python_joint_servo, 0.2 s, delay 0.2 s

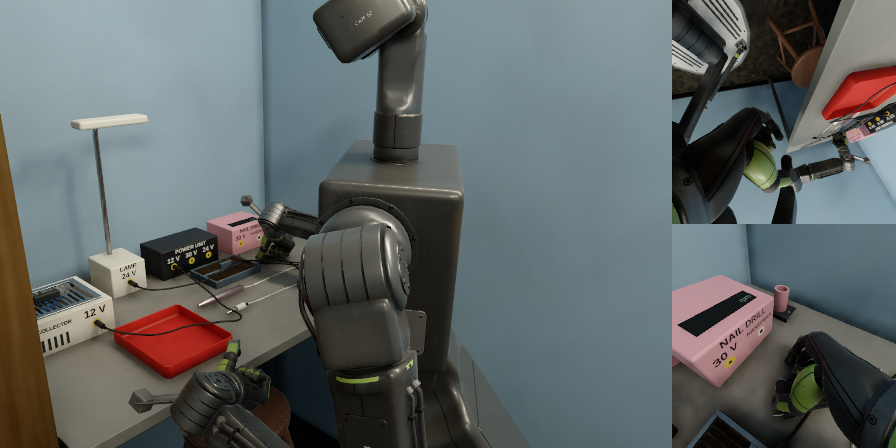R joints 5 45 12 77 3 -72 106, 419 -678 0, 44 -14 -89, -33 -95 -1, 15, tips 17 26 107, 17 68 108, 6 44 73, -10 41 63, -22 40 58. L joints -16 13 -17 130 65 -79 128, 260 -32 98, 11 -97 19, 12 21 97, 14, tips 17 -27 106, 17 -67 107, 7 -44 74, -10 -41 66, -22 -39 59. Torso joints 426. Base. Camera -28 733 624, 16 -93 -33, -98 -18 2
right.servo_j([0.088, 0.784, 0.201, 1.345, 0.046, -1.262, 1.857])
right.gripper.move(0.015)
right.move_thumb(0.017, 0.026, 0.107)
right.move_index(0.017, 0.068, 0.108)
right.move_middle(0.006, 0.044, 0.073)
right.move_ring(-0.010, 0.041, 0.063)
right.move_little(-0.022, 0.040, 0.058)
left.servo_j([-0.273, 0.224, -0.290, 2.261, 1.139, -1.383, 2.234])
left.gripper.move(0.014)
left.move_thumb(0.017, -0.027, 0.106)
left.move_index(0.017, -0.067, 0.107)
left.move_middle(0.007, -0.044, 0.074)
left.move_ring(-0.010, -0.041, 0.066)
left.move_little(-0.022, -0.039, 0.059)
torso.move(0.426)
base.move(0.000, 0.000, 0.000)

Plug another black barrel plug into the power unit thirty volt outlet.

right.servo_j([0.073, 0.781, 0.214, 1.394, 0.036, -1.333, 1.872])
right.move_index(0.017, 0.067, 0.108)
right.move_middle(0.006, 0.043, 0.074)
right.move_ring(-0.010, 0.041, 0.066)
right.move_little(-0.022, 0.040, 0.059)
left.move_thumb(0.017, -0.026, 0.106)
left.move_index(0.017, -0.068, 0.107)
left.move_middle(0.007, -0.044, 0.073)
left.move_ring(-0.010, -0.041, 0.065)
left.move_little(-0.021, -0.039, 0.059)
